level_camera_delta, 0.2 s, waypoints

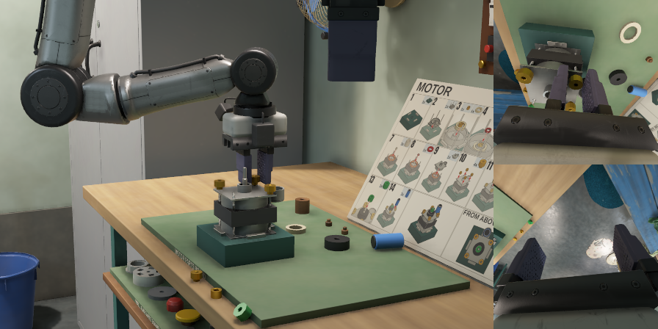R 93 58 708, 0 100 0, -10 0 -99, 94. L 13 289 1257, 0 100 0, 94 0 35, 23. Base. Camera 418, 0 21 98, 100 0 0

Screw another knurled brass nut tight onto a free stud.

R500500500 L501500500500447500500
